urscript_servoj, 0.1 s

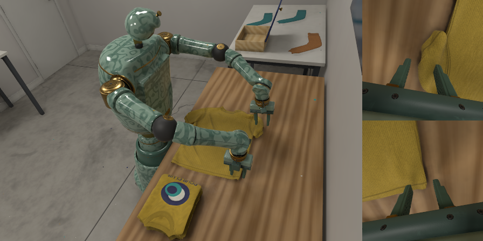R joints 97 25 -119 63 -98 75 -76, 601 -230 39, 2 -1 -100, 100 0 2, 41. L joints 93 8 -111 45 -98 75 105, 644 105 55, 10 -8 -99, -99 -1 -10, 46. Torso joints 308. Base. Camera 730 -862 947, -37 65 -66, 91 40 -13
servoj([1.6992, 0.4435, -2.0704, 1.0911, -1.7160, 1.3057, -1.3337]) # right
rq_move(159) # right
servoj([1.6306, 0.1396, -1.9436, 0.7842, -1.7187, 1.3119, 1.8361]) # left
rq_move(147) # left
set_torso([0.308])
set_base([0.000, 0.000, 0.0000])

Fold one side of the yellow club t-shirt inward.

servoj([1.6690, 0.4338, -2.0684, 1.0681, -1.7185, 1.2827, -1.3314]) # right
servoj([1.5849, 0.1062, -1.9435, 0.7031, -1.7080, 1.3095, 1.7922]) # left
